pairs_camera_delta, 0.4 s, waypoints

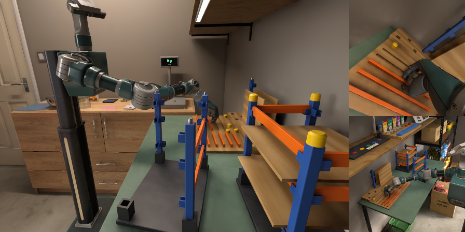R 203 22 1102, 2 95 31, 100 0 -6, 13, tips 15 33 124, 24 60 125, 6 61 126, -10 40 66, -21 39 59. Base. Camera 400, -2 -95 -31

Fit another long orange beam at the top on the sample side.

position x=+0 y=+3 z=+2 rotation rx=+0.0 ry=+0.0 rz=-0.1 grip=-1 thumb thumb_x=+0 thumb_y=+1 thumb_z=+0 index index_x=+0 index_y=-1 index_z=+0 middle middle_x=+0 middle_y=-2 middle_z=+0 ring ring_x=+0 ring_y=+0 ring_z=+0 little little_x=+0 little_y=+0 little_z=+0 | base forward=+0 left=+0 turn_left=+0.0
